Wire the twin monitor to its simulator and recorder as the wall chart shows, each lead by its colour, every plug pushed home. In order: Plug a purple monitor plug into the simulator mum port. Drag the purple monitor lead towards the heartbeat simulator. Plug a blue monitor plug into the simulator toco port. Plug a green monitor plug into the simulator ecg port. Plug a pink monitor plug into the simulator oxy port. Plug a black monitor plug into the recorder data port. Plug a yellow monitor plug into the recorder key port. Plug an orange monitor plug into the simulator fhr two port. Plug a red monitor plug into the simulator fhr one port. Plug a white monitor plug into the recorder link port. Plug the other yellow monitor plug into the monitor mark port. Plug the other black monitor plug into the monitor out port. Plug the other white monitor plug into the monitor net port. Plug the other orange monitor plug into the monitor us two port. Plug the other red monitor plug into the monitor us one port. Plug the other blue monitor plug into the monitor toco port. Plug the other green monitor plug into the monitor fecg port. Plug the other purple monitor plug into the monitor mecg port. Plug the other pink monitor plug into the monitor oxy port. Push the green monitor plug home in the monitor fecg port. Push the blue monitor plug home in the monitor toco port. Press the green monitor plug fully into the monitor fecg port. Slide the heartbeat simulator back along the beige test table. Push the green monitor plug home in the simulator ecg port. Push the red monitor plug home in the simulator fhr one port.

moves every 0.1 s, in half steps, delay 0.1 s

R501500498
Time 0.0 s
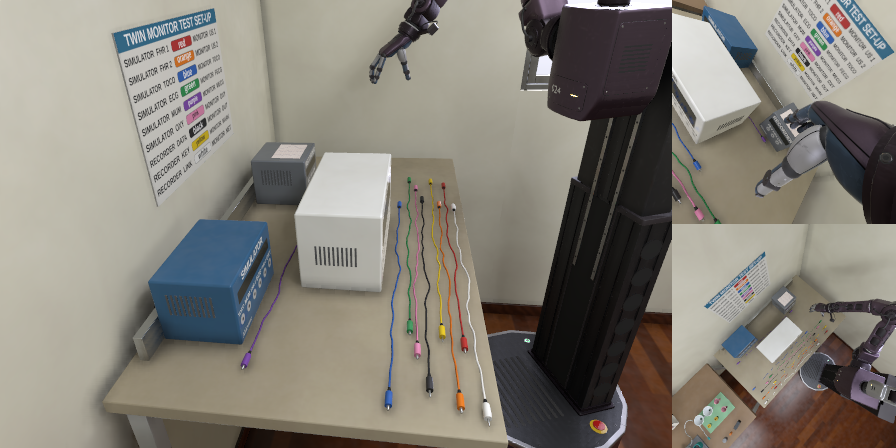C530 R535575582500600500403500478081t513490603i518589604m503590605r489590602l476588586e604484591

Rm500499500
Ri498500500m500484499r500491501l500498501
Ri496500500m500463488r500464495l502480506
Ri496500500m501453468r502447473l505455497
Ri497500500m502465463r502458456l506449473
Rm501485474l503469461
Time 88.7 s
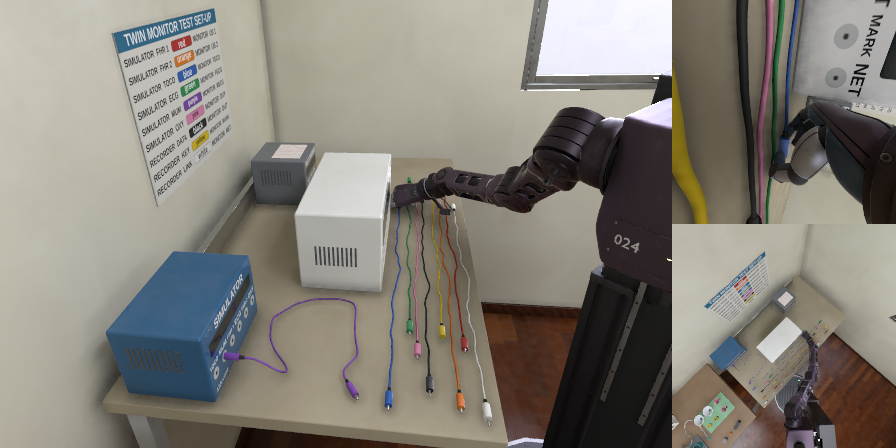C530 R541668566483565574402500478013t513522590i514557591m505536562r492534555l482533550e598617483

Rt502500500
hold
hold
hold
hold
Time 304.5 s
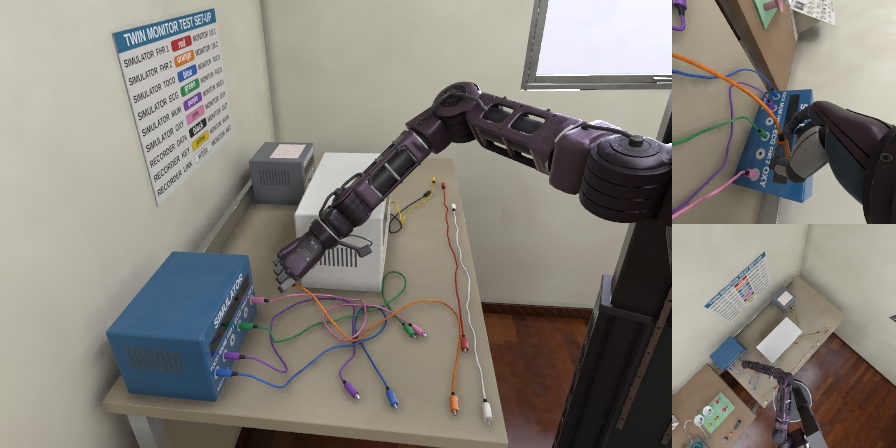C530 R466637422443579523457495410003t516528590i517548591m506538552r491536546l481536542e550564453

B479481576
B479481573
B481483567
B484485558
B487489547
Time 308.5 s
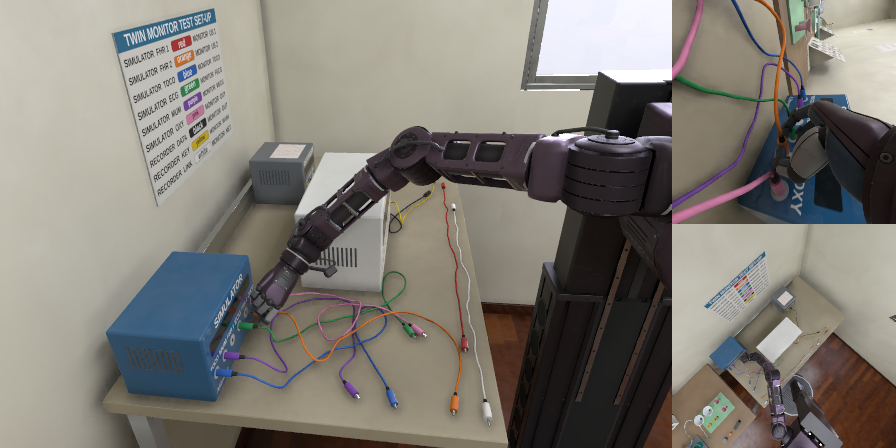C530 R454657430435576508482495402002t514528590i519548591m506538553r491536546l481536542e535581446

R492498494t503508497
R492500494502502501500
R490500493
R492500497
R493498500
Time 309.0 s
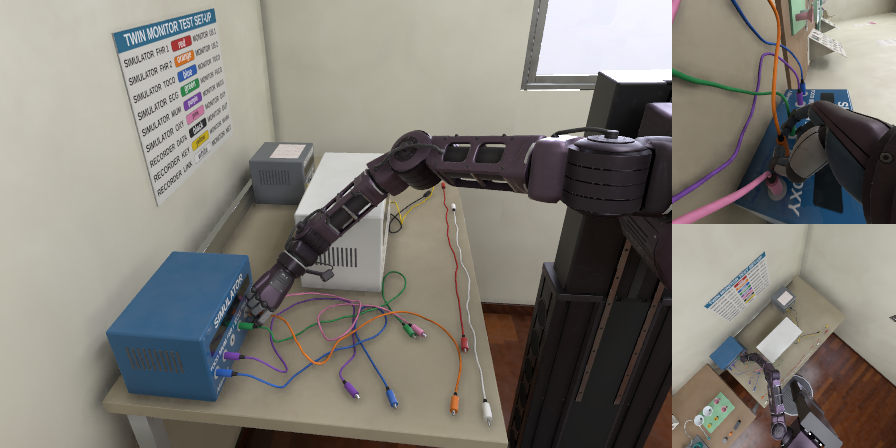C530 R451657429434574510480495402003t517528590i519547591m506538553r491536546l481536542e534582445

R494498501t501511495i499490494
R493498503t500513494i499488493
Rt501515492i501486491
R495500504t501516492i503485490
Rt501518490i503483488
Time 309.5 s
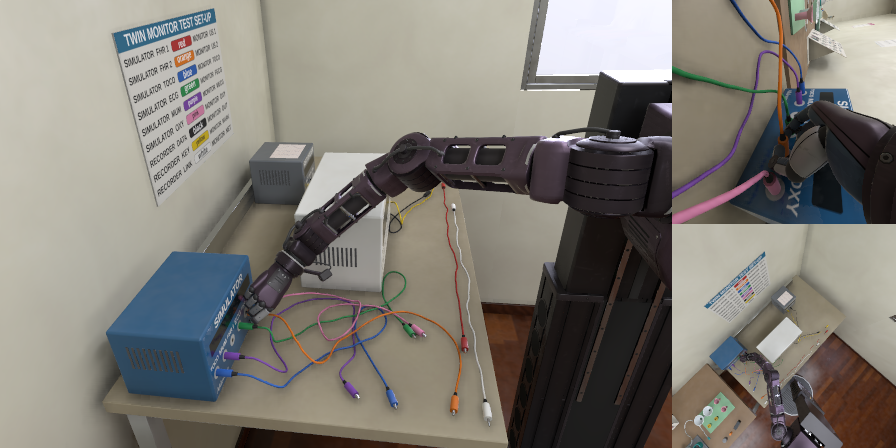C530 R450657429434574509480495402002t517528590i515548591m506538553r491536546l481536542e533583444

Rt501519490i504482488
hold
R497500505502500501500t500518490i504482487
R497502508503494507500
R495502511502492511500e508530499
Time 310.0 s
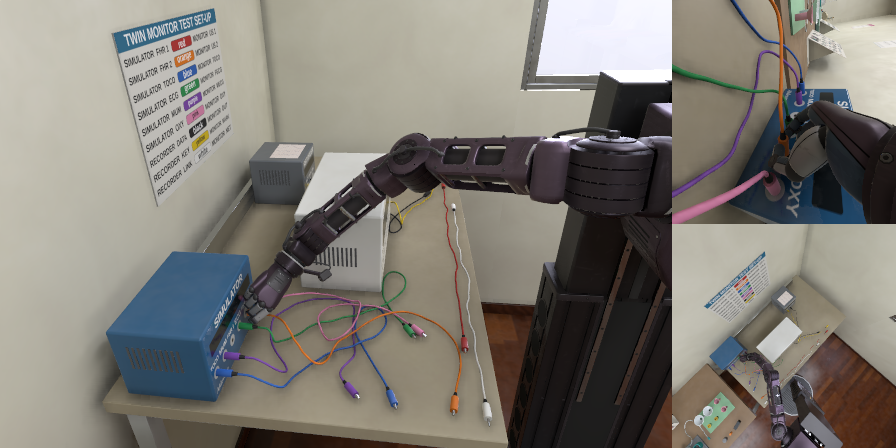C530 R450657429432573508482495402002t518529590i516549591m506538553r491536546l481536542e533583444

R492502511502496514500e513532502
R490500510506500512500e510520503
R493500507518500506500
R493500507522502501500t498515492
R491500506503502500500
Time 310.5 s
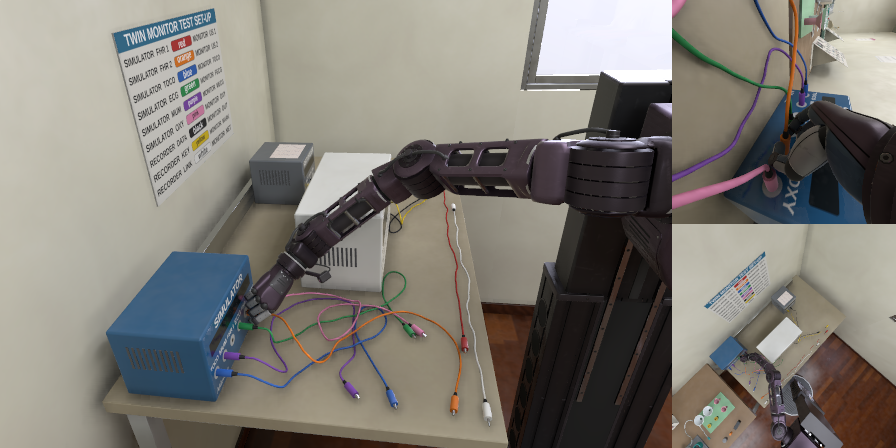C530 R450657430427567512486503401000t519531589i515549591m506538553r491536546l481536542e536585445

R490500507489502502500
R490500507502502501500
R490498507516502499500t498516491
R488498506502502501500
R487498508486502502500
